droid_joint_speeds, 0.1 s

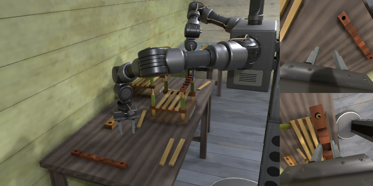R joints 111 15 -110 129 -66 7 108, 389 -112 220, -1 0 -100, -100 -8 0, 27. L joints 97 49 -119 88 -66 6 74, 533 431 112, -1 -1 -100, 82 58 -1, 48. Torso joints 764. Base. Camera -25 1315 715, 44 -82 -37, -89 -45 -6

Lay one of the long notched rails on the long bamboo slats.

[0.00, 0.00, 0.00, -0.01, 0.00, 0.00, 0.00, 1.00, -0.13, -0.04, 0.04, -0.41, -0.02, 0.03, 0.33, 0.57, 0.000, 0.000, 0.000, 0.00]
